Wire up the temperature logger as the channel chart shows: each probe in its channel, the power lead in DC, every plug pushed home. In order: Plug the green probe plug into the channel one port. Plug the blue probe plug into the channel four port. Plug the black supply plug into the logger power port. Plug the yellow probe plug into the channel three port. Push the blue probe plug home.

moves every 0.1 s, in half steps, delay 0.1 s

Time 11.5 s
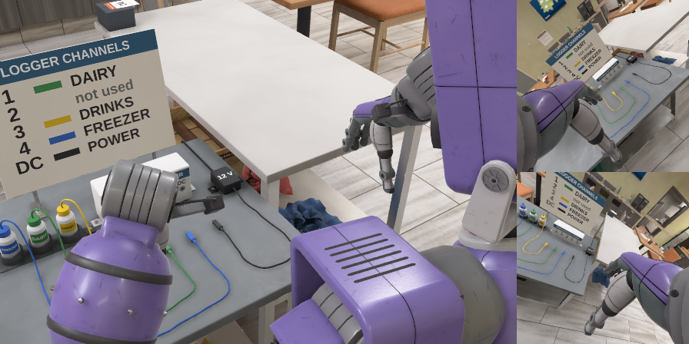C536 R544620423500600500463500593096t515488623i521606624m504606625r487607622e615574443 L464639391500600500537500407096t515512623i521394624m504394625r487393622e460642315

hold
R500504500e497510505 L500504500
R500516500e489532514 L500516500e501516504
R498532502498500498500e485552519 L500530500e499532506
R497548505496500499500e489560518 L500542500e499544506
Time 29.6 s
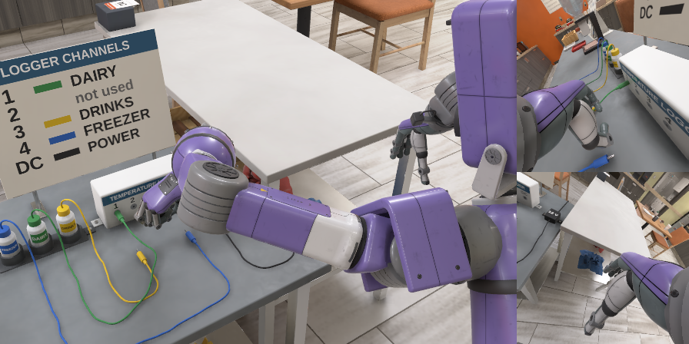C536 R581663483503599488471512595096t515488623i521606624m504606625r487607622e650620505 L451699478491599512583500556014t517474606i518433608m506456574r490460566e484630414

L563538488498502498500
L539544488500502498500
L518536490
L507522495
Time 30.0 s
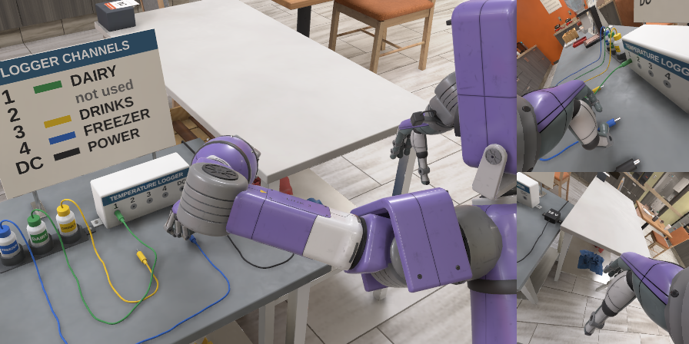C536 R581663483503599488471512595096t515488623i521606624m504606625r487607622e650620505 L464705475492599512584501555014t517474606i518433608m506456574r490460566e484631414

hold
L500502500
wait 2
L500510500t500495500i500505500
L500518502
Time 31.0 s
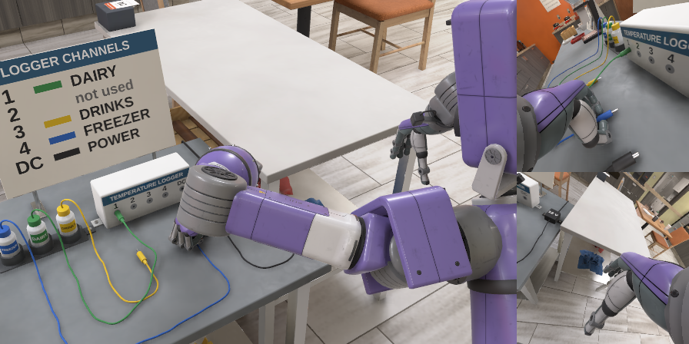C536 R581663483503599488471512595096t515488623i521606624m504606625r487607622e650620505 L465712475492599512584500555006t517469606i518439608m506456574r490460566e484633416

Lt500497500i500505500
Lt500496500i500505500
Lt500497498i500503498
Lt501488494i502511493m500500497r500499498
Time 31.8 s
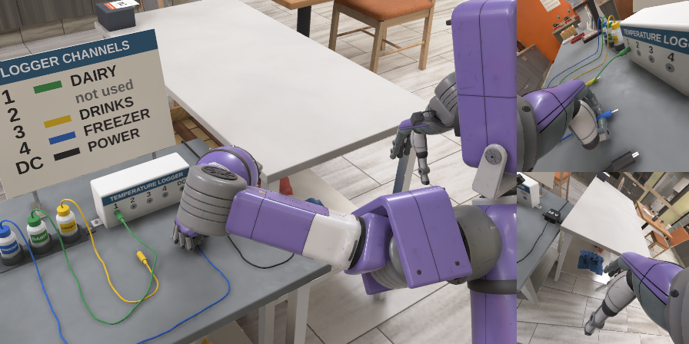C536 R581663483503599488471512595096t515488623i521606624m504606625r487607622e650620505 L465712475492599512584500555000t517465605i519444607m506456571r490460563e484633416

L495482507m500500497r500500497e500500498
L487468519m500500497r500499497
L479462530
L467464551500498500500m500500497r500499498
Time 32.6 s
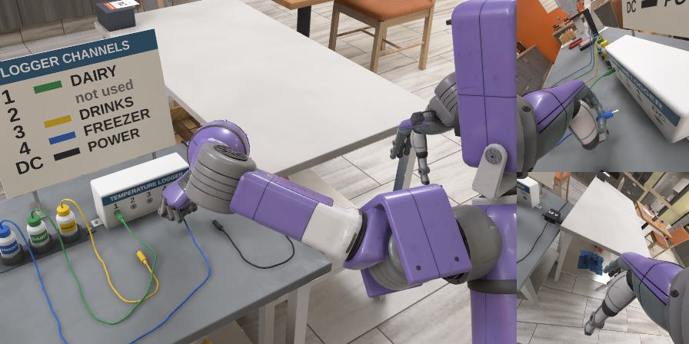C536 R581663483503599488471512595096t515488623i521606624m504606625r487607622e650620505 L456704488493599511583500555000t517464605i519444607m506456564r490458557e487630427

L483502526
hold
L498500502
hold
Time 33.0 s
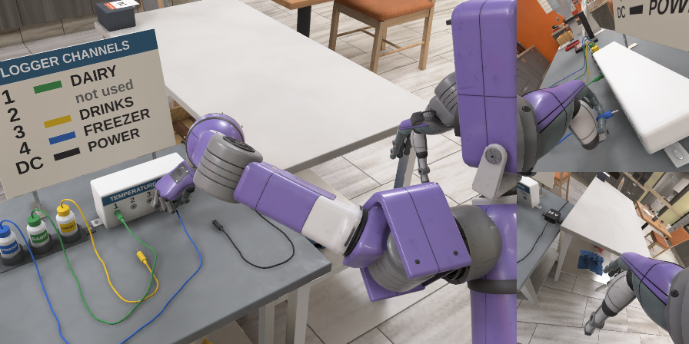C536 R581663483503599488471512595096t515488623i521606624m504606625r487607622e650620504 L452704495493599511583500555000t517464605i519444607m506455563r490458556e489631433

hold
L500500500500498500500
L499498504500490500500
L498498509500484500500
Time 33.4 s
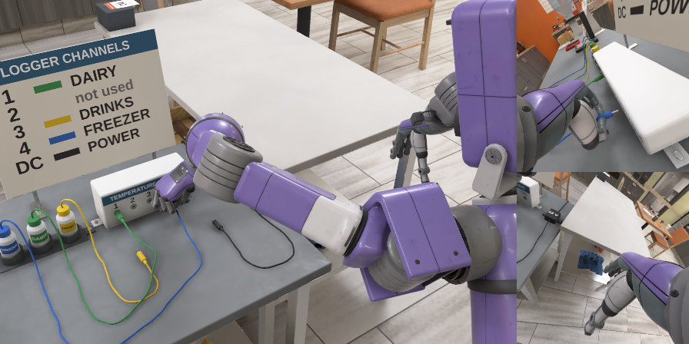C536 R581663483503599488471512595096t515488623i521606624m504606625r487607622e650620504 L452704495492599512583500556000t517464605i519444607m506455563r490458556e489631433

L496498511500486500500
L496500509
L496500509
L496502509
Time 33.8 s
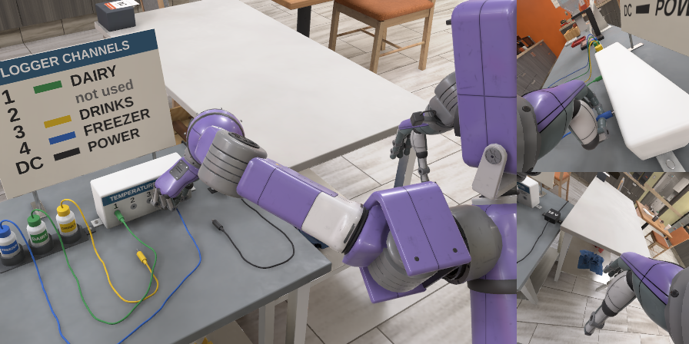C536 R581663483503599488471512595096t515488623i521606624m504606625r487607622e650620505 L451703497491599511578500563000t517464605i519444607m506455563r490458556e491631438

L494500509
L494500511
L496500513
L497500515
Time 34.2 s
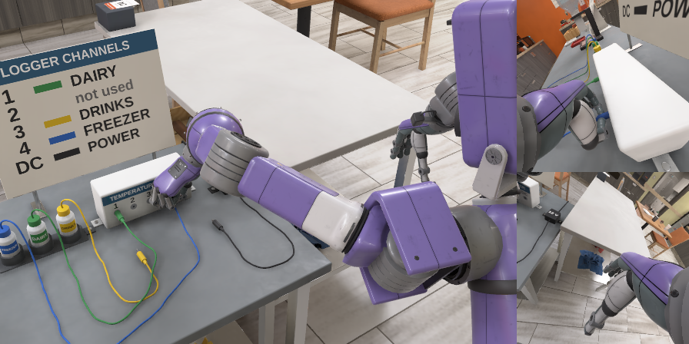C536 R581663483503599488471512595096t515488623i521606624m504606625r487607622e650620504 L450704498492599511578500563000t516464605i519444607m506455563r490458556e491632439

L497498515
L495500517
L496500519
L496500521
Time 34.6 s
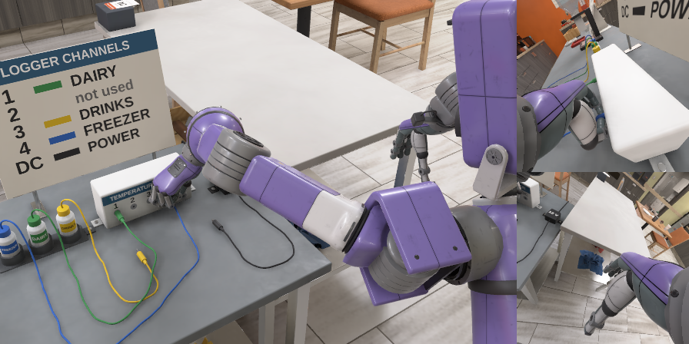C536 R581663483503599489471512595096t515488623i521606624m504606625r487607622e650620504 L450704499491599511578500563000t515464605i519444607m506455563r490458556e492632441

L497500517
hold
hold
L501500504
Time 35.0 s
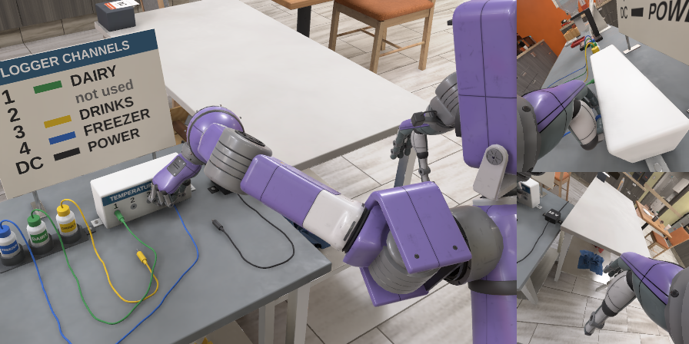C536 R581663482503599489471512595096t515488623i521606624m504606625r487607622e650620504 L449703500491599511577500563000t515464605i519444607m506455563r490458556e493633442

L501500494
L501500494
hold
hold
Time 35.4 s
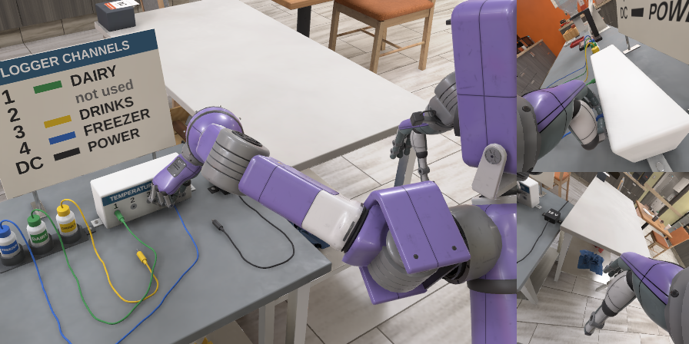C536 R581663483503599488471512595096t515488623i521606624m504606625r487607622e650620505 L450703499491599511578500563000t517464605i519444607m506455563r490458556e492632441

L500502500t503484491i503516490
L498502500t501494497i501506497
Lt500501500i500500501
Lt500501500i500499500
Lt500502499i500499499
Lt500502500i500498499
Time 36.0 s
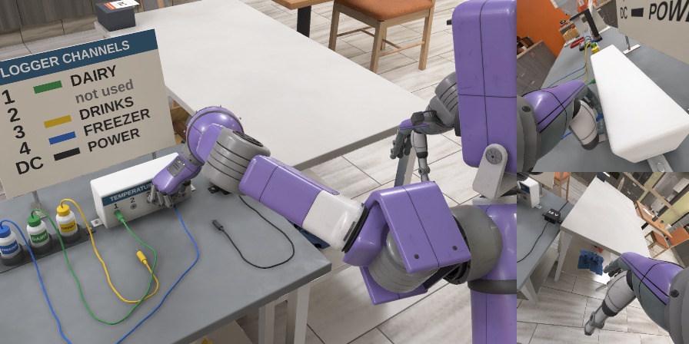C536 R581663483503599488471512595096t515488623i521606624m504606625r487607622e650620505 L449703499491599511578500563002t516466606i519443608m506455563r490458556e492632441

Lt500505501i499494500m500500502r500501502
L500500500t501505501i499494500m500501506r500501505
L500498500r500501505
L504490497t500504500i499495500m500500506r500501506
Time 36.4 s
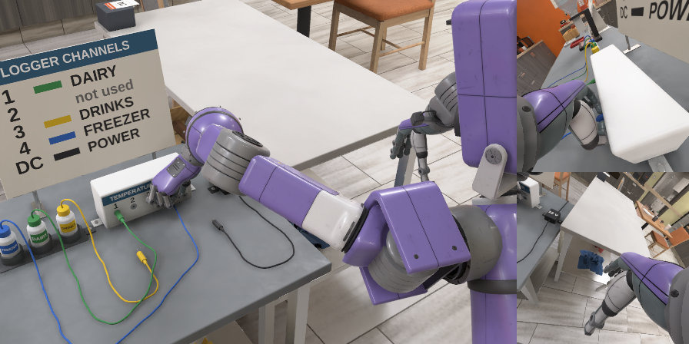C536 R581663483503599488471512595096t515488623i521606624m504606625r487607622e650620505 L449704499491599511578500563009t516471606i518437608m506456565r490458558e492632441

L509482492t500502500m500500505r500501505
L525474483500502500500m500500505
L546470475500504500500r500500502
L569482468
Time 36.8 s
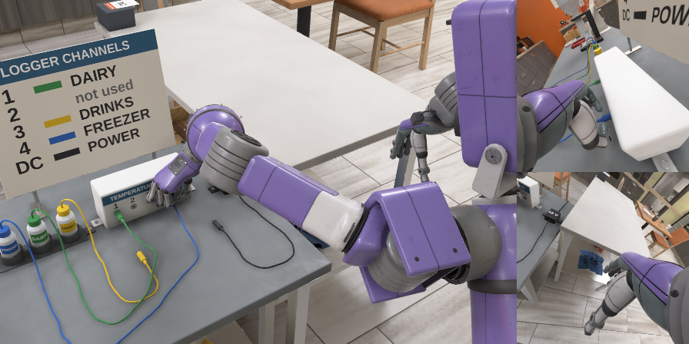C536 R581663483503599488471512595096t515488623i521606624m504606625r487607622e650620505 L452700497491599511578500562015t517474606i517433608m506456573r490460565e491630438

L585498465500502500500
L591510464498502500500
L589516466498504498500
L572532470
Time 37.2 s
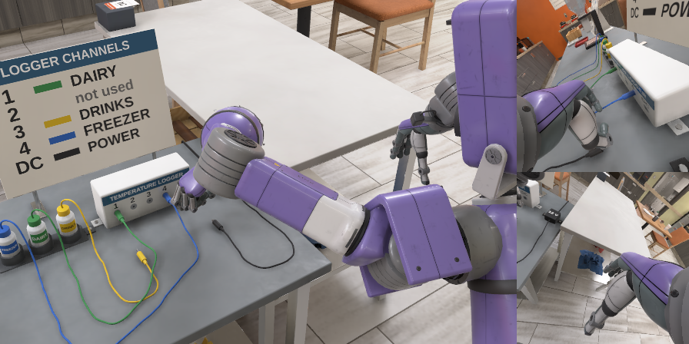C536 R581663483503599488471512595096t515488623i521606624m504606625r487607622e650620505 L468699491491599512580500560015t517474606i517432608m506456574r490460566e490626430

L548544476500502498500e493516497
L526542485
L513530491
L503516495
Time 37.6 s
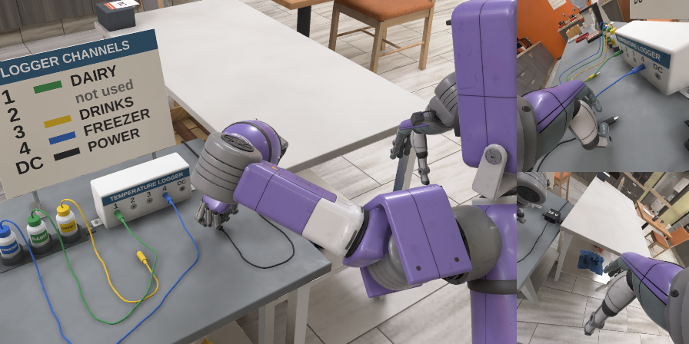C536 R581663483503599488471512595096t515488623i521606624m504606625r487607622e650620505 L479706486492599511581500559015t517474606i517432608m506456574r490460566e489628430

hold
L500500500
hold
hold
hold
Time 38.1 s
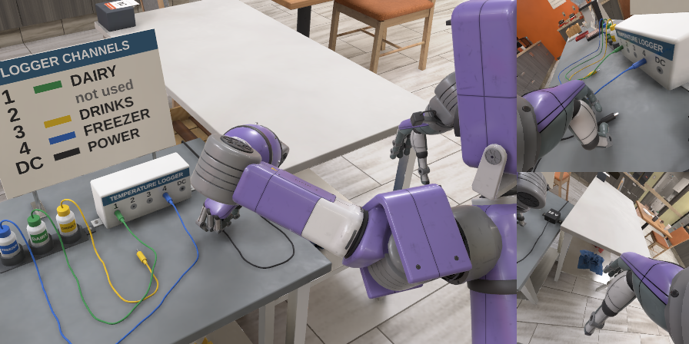C536 R581663483503599488471512595096t515488623i521606624m504606625r487607622e650620504 L480708485492599511581500559015t517474606i517432608m506456574r490460566e488628430

L500510500t501495500i501505500
L500518500500502500500
L500520500t500496500i500505500
L500516500t500498500i500505500
Li501505500
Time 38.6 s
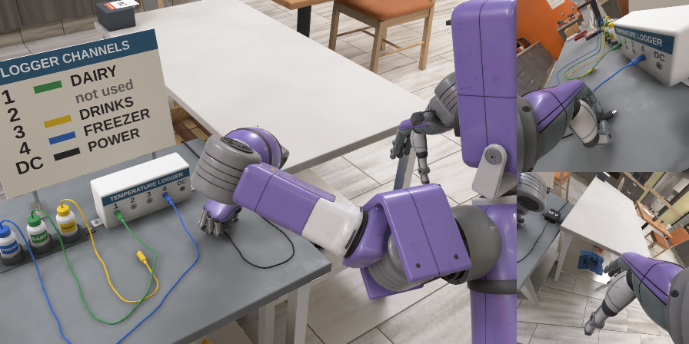C536 R581663483503599488471512595096t515488623i521606624m504606625r487607622e650620505 L480711485492599511581500558008t518469606i518437608m507456574r490460566e488629431

Lt500498500i501505500
Lt500497500i501505500
Lt500496500i500505500
Lt500497498i500504498
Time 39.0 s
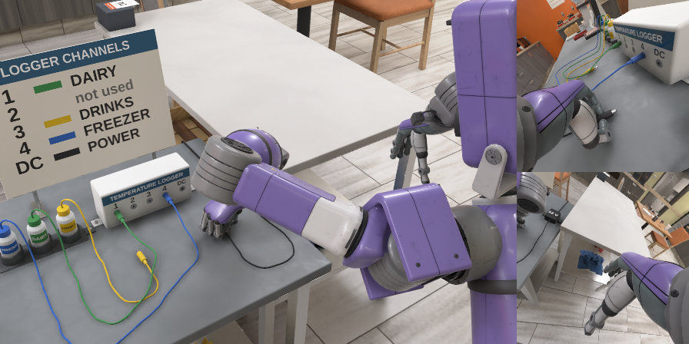C536 R581663483503599488471512595096t515488623i521606624m504606625r487607622e650620505 L480712485492599511581500558003t518467606i519443608m507456574r490460566e488630431

Lt501488493i502511492m500500497r500500498
Lt502480488i504518487r500500497
Lt503479487i504519486m500500497
Lt503478488i504520487m500500497r500500497
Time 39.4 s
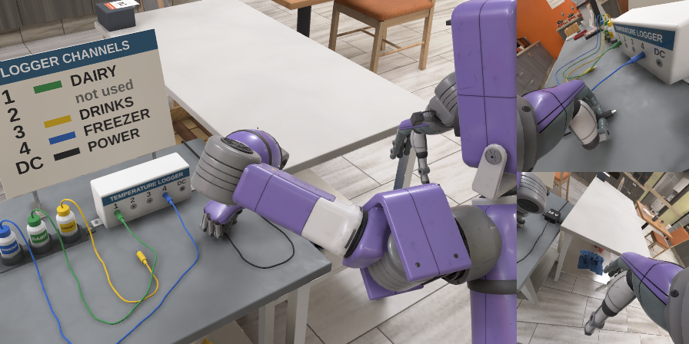C536 R581663483503599488471512595096t515488623i521606624m504606625r487607622e650620505 L480712485492599511581500558000t517465605i519444607m507456572r490459564e488630431

Lm500500497r500500497
L498492502i504520486m500500497
L495484505498500502500t504479487m500500497r500500497
L485470517499500504500
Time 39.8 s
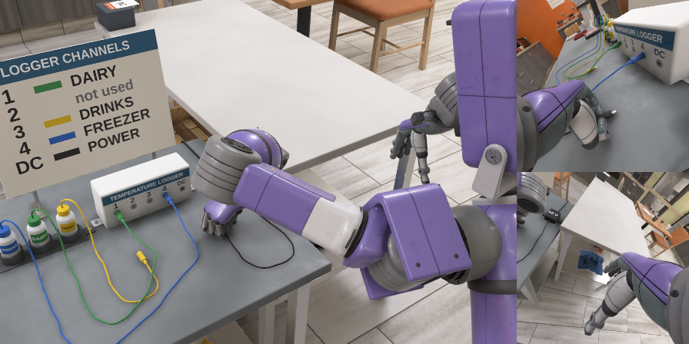C536 R581663483503599488471512595096t515488623i521606624m504606625r487607622e650620505 L480711485492599511581500558000t517464605i519444608m507456568r490459560e488629431

L473460530497500505500m500500497r500499497
L455464543495502505500
L441476554495502507500
L435490553497502507500m500499498r500499499
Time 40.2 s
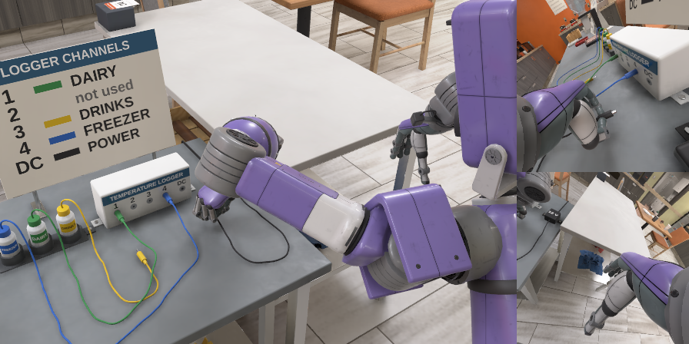C536 R581663483503599488471512595096t515488623i521606624m504606625r487607622e650620505 L474705491489599509582504558000t517464605i519444608m507456565r490459557e491627434

L442498546497502507500
L457502533
L478502523
L490502512
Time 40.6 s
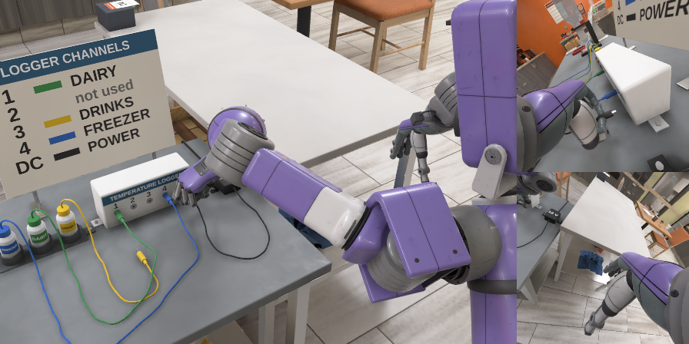C536 R581663483503599488471512595096t515488623i521606624m504606625r487607622e650620505 L462703500486599507582508557000t517464605i519444608m507455563r490458556e494629442

L497502505500500502500
hold
hold
hold
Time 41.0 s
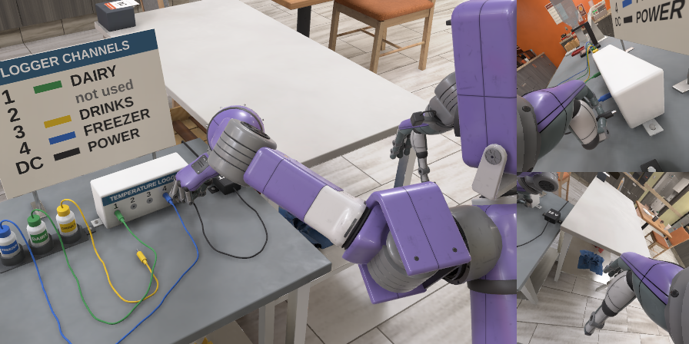C536 R581663483503599488471512595096t515488623i521606624m504606625r487607622e650620505 L461704502485599507582509557000t517464605i519444608m507455563r490458556e495630444

L498498502500496502500
L497498507502490502500
L498498509
L496500509500496500500
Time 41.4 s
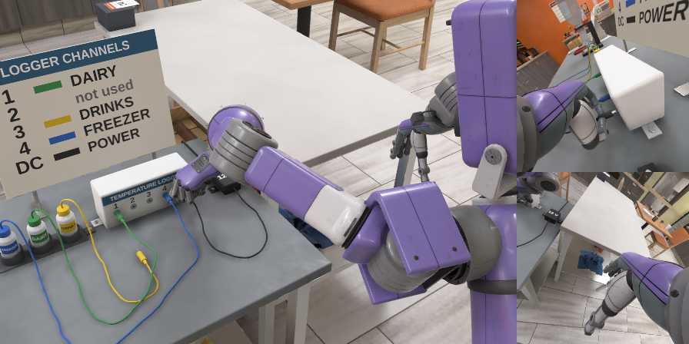C536 R581663483503599488471512595096t515488623i521606624m504606625r487607622e650620504 L460703502484598507579509560000t517464605i519444608m507455563r490458556e495630445

L496500509
L496500511
L496500513
L496500513e499514504
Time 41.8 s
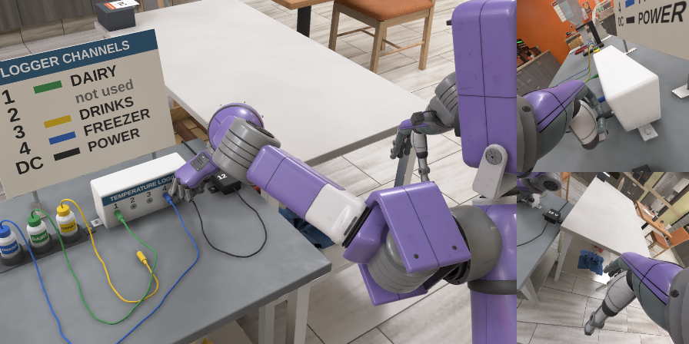C536 R581663483503599488471512595096t515488623i521606624m504606625r487607622e650620505 L460703504484598506579509561000t517464605i519444608m507455563r490458556e496631447

L497500515e499516506
L495500517e501514506
L494498520
L494498522
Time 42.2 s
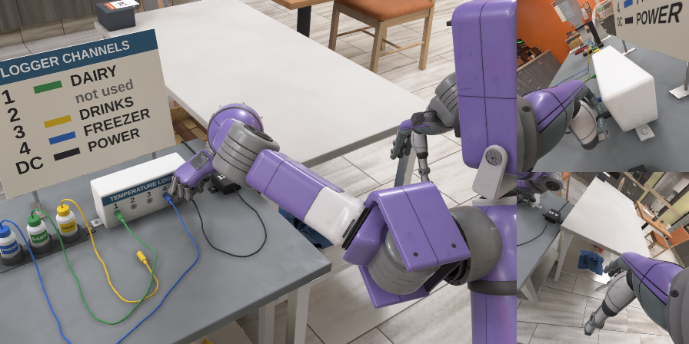C536 R581663483503599489471512595096t515488623i521606624m504606625r487607622e650620505 L459703505484598506578509561000t516464605i519444608m507455563r490458556e496633448

hold
hold
hold
L501500504
L501500494
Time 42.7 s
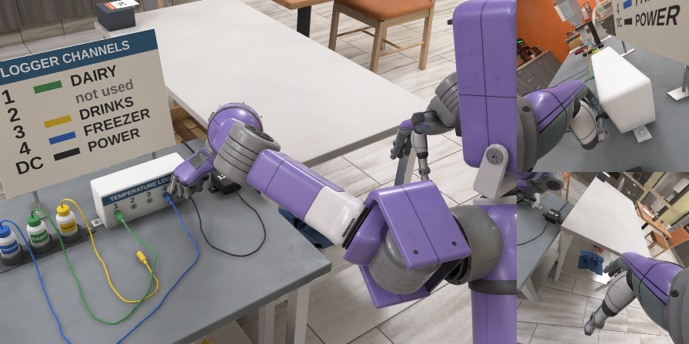C536 R581663482503599489471512595096t515488623i521606624m504606625r487607622e650620505 L459703506484598506578509562000t516463605i519444608m507455563r490458556e497634449

L501500494
hold
hold
hold
hold
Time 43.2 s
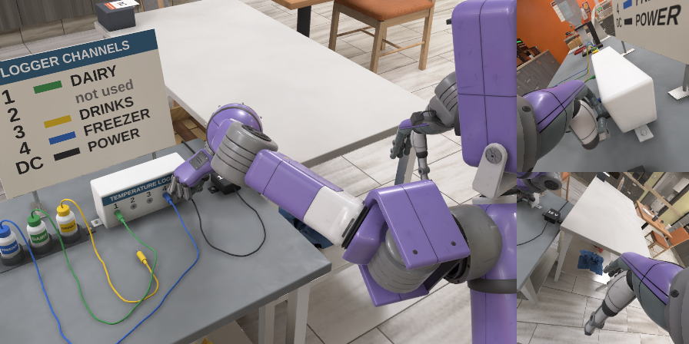C536 R581663483503599488471512595096t515488623i521606624m504606625r487607622e650620505 L459703505484598507579509561000t517464605i519444608m507455563r490458556e496633447

L500500500t501489494i502511493
L498500500t499500500i500501500
Lt500501500i499500500
Lt500501500i499499500
Lt501502500i500499499
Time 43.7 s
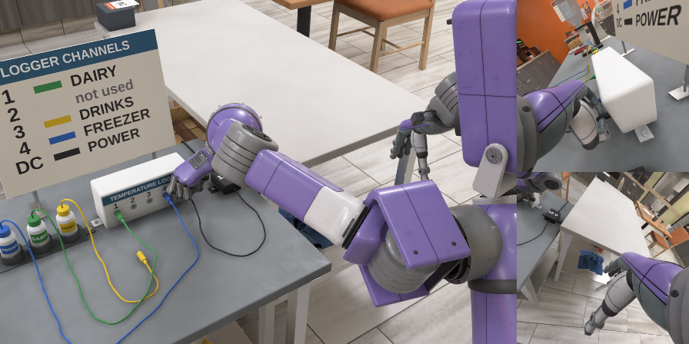C536 R581663483503599488471512595096t515488623i521606624m504606625r487607622e650620505 L459703505484598507579509561002t517466606i519442608m507455563r490458556e496633447

Lt501503499i500498499
Lt501506501i499494499m500501504r500501504
Lt500506501i499494500m500501506r500501505
L500498500t500503500m500500506r500501505
L502492498t499506500i499493500m500500506r500501505
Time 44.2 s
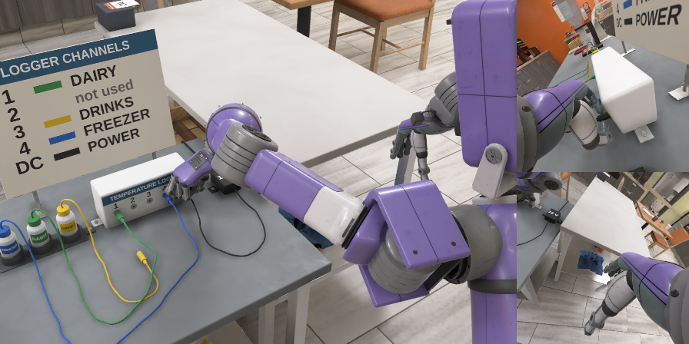C536 R581663483503599488471512595096t515488623i521606624m504606625r487607622e650620505 L459703505484598506579509561010t518472606i518437607m507456566r490459559e496633447

L502482489t499504500i499493500m500500505r500501505
L498472470500502498500i499496500m500501504
L490468451502502498500
L475480432501504496500
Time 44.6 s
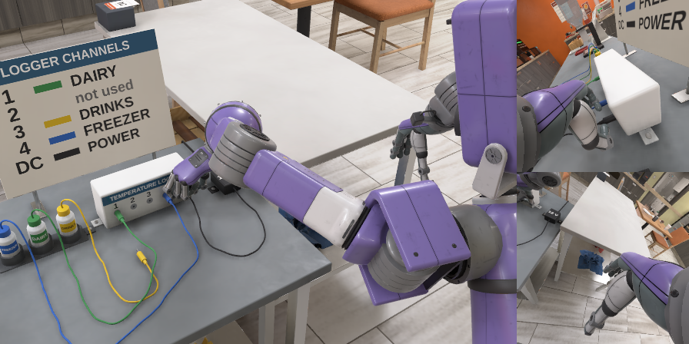C536 R581663483503599488471512595096t515488623i521606624m504606625r487607622e650620505 L459700502484599507579509560019t517477606i517430608m507456573r490460565e494631444

L462492420501504496500
L456500411501504496500
L457502415501502496500
L457502413501502496500
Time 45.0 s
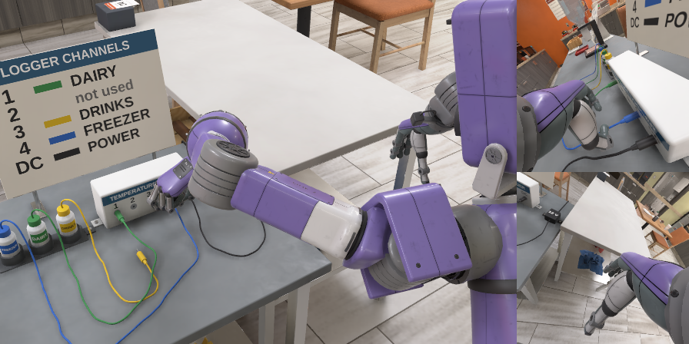C536 R581663483503599488471512595096t515488623i521606624m504606625r487607622e650620505 L452697486487599509581506558018t517477606i517430608m507457574r490460566e487630425

L457504413501504496500
L457508415502504498500
L460514418502502498500
L471534436501502496500
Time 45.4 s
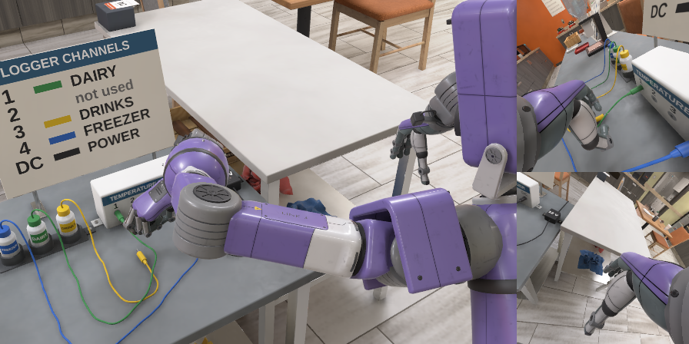C536 R581663483503599488471512595096t515488623i521606624m504606625r487607622e650620505 L443698468490599510583503556018t517477606i517430608m507457574r490460566e482637404

L484550458
L494546479500502500500
L498530492
L500514498500500500500
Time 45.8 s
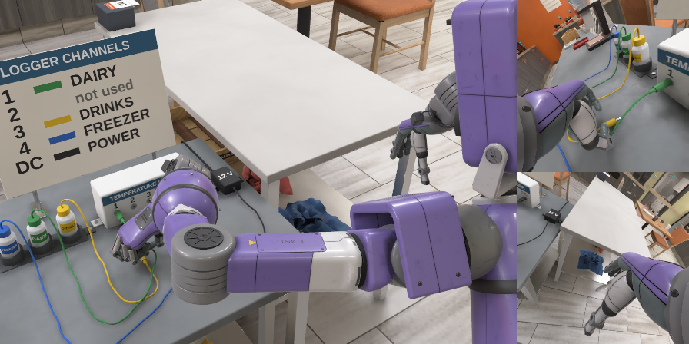C536 R581663483503599488471512595096t515488623i521606624m504606625r487607622e650620505 L439706458492599511584500555018t517477606i517430608m507457574r490460566e482646394

L500504500
hold
hold
L502504500503500495500t500497500i500503500
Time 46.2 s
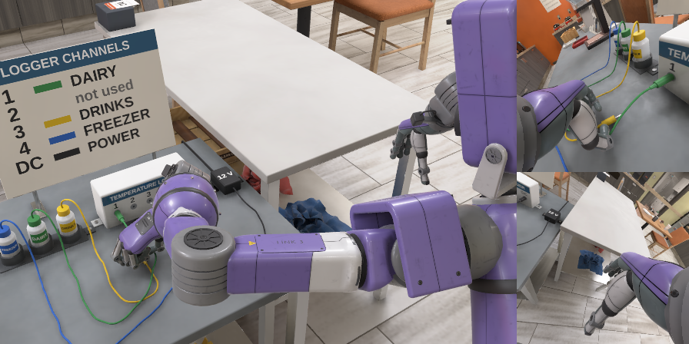C536 R581663483503599488471512595096t515488623i521606624m504606625r487607622e650620505 L439708458492599511584500555018t517477606i517430608m507457574r490460566e482646394

L502508500507500493500t501495500i501505500
L498512498
L495512497502500498500i501505500
L495514497t500498500i500505500
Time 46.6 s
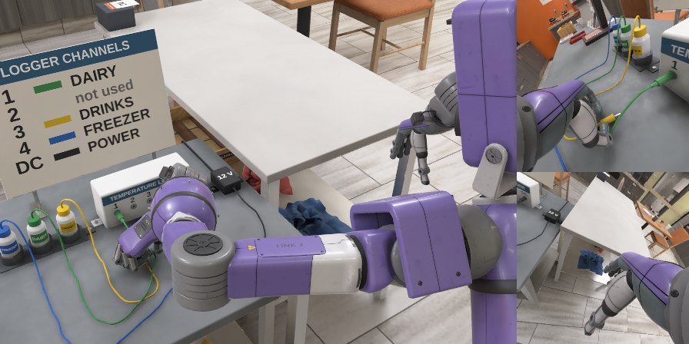C536 R581663483503599488471512595096t515488623i521606624m504606625r487607622e650620505 L439710458495599514584496555012t517472606i518435608m507457574r490460566e482648393

L498512498t500498500i500505500
Lt500497500i500505500
Lt500497500i501505500
Lt500496500i501505500
